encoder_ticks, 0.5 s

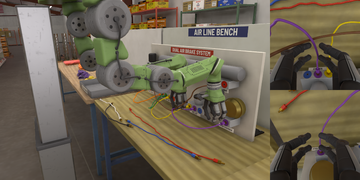R joints -4 4 61 34 36 -114 -42, 593 -167 941, 10 -1 -100, 12 99 0, 18, tips 19 -17 146, 18 17 147, -18 17 146, -18 -17 146. L joints -15 12 44 45 44 -126 -36, 563 72 924, -1 0 -100, 9 100 0, 18, tips 19 17 147, 18 -17 146, -18 -17 147, -18 17 147. Torso joints 804. Base. Camera -131 -816 1360, 41 87 -28, 90 -44 -4
2002,2094,2737,2435,2460,756,1569,18,19,-17,146,18,17,147,-18,17,146,-18,-17,146,1881,2181,2544,2558,2553,618,1636,18,19,17,147,18,-17,146,-18,-17,147,-18,17,147,804,0,0,2048

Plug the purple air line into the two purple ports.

2003,2090,2741,2437,2462,753,1569,18,19,-17,146,18,17,147,-18,17,146,-18,-17,146,1881,2177,2556,2558,2560,606,1645,18,19,17,147,18,-17,147,-18,-17,147,-18,17,147,804,0,0,2048
